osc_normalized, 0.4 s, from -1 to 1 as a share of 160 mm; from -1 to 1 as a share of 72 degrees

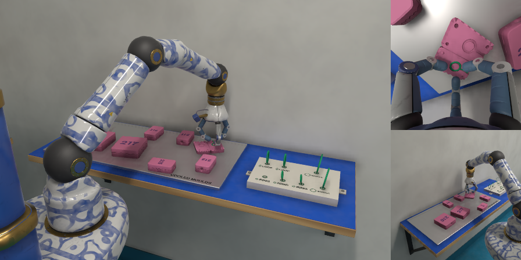R 588 -192 25, -1 0 -100, 84 54 -1, 31, tips 0 -26 133, 19 11 132, -19 11 132. Base. Camera -530 -577 584, 85 35 -40, 38 -92 0

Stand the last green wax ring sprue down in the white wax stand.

[-0.006, 0.000, -0.060, 0.000, 0.000, 0.008, 0.56, 0.000, 0.000, 0.000, 0.000, 0.000, 0.000, 0.000, 0.000, 0.000, 0.000, 0.000, 0.000]
